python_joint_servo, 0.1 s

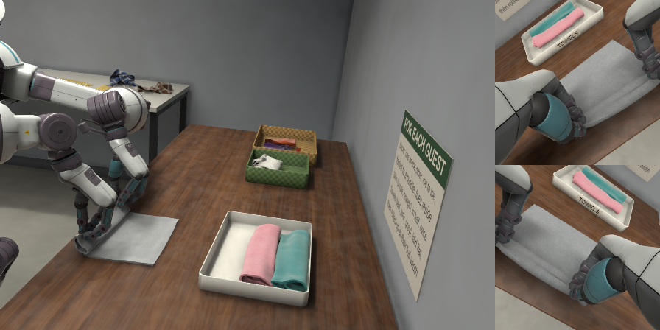R joints 139 67 -106 117 77 -67 51, 685 -297 858, -24 4 -97, 97 5 -24, 0, tips 21 48 155, 30 60 154, 6 64 155. L joints 111 20 -72 106 58 -96 73, 692 -117 858, -24 -3 -97, -96 11 24, 0, tips 21 -44 155, 30 -63 155, 6 -62 154. Torso joints 291. Base. Camera 1151 -1237 1402, -10 94 -33, 99 14 9
right.servo_j([2.427, 1.175, -1.846, 2.039, 1.349, -1.173, 0.894])
right.gripper.move(0.000)
right.move_thumb(0.021, 0.048, 0.155)
right.move_index(0.030, 0.060, 0.154)
right.move_middle(0.006, 0.064, 0.155)
left.servo_j([1.930, 0.349, -1.265, 1.851, 1.005, -1.677, 1.276])
left.gripper.move(0.000)
left.move_thumb(0.021, -0.044, 0.155)
left.move_index(0.030, -0.063, 0.155)
left.move_middle(0.006, -0.062, 0.154)
torso.move(0.291)
base.move(0.000, 0.000, 0.000)

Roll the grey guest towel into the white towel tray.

right.servo_j([2.418, 1.128, -1.834, 1.942, 1.473, -1.211, 0.820])
right.move_thumb(0.022, 0.067, 0.148)
right.move_index(0.029, 0.051, 0.151)
right.move_middle(0.006, 0.060, 0.153)
left.servo_j([1.924, 0.333, -1.232, 1.765, 1.093, -1.679, 1.222])
left.move_thumb(0.023, -0.063, 0.148)
left.move_index(0.029, -0.053, 0.151)
left.move_middle(0.006, -0.058, 0.152)
